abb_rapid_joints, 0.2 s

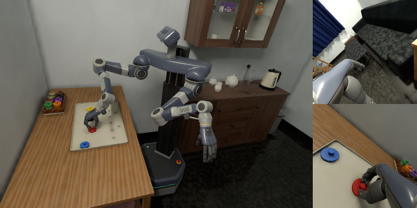R joints 51 94 -113 101 51 -75 110, 508 -301 35, 0 0 -100, 69 -73 0, 19, tips 15 30 125, 23 64 126, 6 64 125, -10 40 66, -21 39 60. L joints -19 62 65 116 -46 -95 -36, 421 415 145, 0 -1 -100, -77 -64 0, 96, tips 15 12 123, 21 -106 124, 4 -106 125, -13 -107 122, -28 -104 102. Torso joints 516. Base. Camera 1164 498 817, -77 -39 -50, -50 86 9
T_ROB_R: MoveAbsJ [50.6,93.6,-113.3,101.2,50.9,-75.2,109.8], vmax, fine, tool0;
T_ROB_R: g_MoveTo 18.5;
T_ROB_R: Set_thumb [15.0,30.2,124.7];
T_ROB_R: Set_index [23.4,63.8,125.5];
T_ROB_R: Set_middle [6.2,63.7,125.2];
T_ROB_R: Set_ring [-9.8,40.2,65.8];
T_ROB_R: Set_little [-21.1,38.8,60.0];
T_ROB_L: MoveAbsJ [-19.5,61.6,65.2,116.3,-46.3,-94.6,-36.4], vmax, fine, tool0;
T_ROB_L: g_MoveTo 96.0;
T_ROB_L: Set_thumb [15.0,12.0,123.1];
T_ROB_L: Set_index [21.1,-105.7,124.2];
T_ROB_L: Set_middle [4.0,-106.2,125.3];
T_ROB_L: Set_ring [-12.5,-106.9,121.5];
T_ROB_L: Set_little [-28.1,-104.4,102.2];
Set_torso [515.8];
Set_base [0.0,0.0,0.0];

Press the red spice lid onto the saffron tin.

T_ROB_R: MoveAbsJ [50.5,93.1,-113.6,101.2,50.3,-75.2,110.1], vmax, fine, tool0;
T_ROB_R: g_MoveTo 9.6;
T_ROB_R: Set_thumb [15.0,35.2,124.7];
T_ROB_R: Set_index [23.4,58.8,125.5];
T_ROB_R: Set_middle [6.2,58.7,125.2];
T_ROB_R: Set_ring [-9.9,40.3,65.8];
T_ROB_R: Set_little [-20.8,38.7,60.1];
